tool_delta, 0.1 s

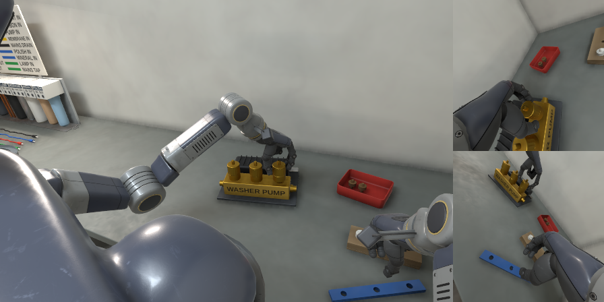R 248 498 373, 0 100 0, 0 0 100, 28, tips 15 26 125, 24 68 126, 7 69 126, -10 41 66, -22 39 59. L 98 486 696, -1 100 0, -91 -1 -42, 44, tips 15 -17 124, 24 -76 125, 6 -76 125, -10 -39 63, -22 -40 57. Base. Camera 594, -6 51 86, 99 11 0

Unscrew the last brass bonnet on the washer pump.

Rt500500500i500500500m500500500r500500500l500500500 L499499499501500553491t500495500i500505500m500505500r500499504l501501503 B500500500
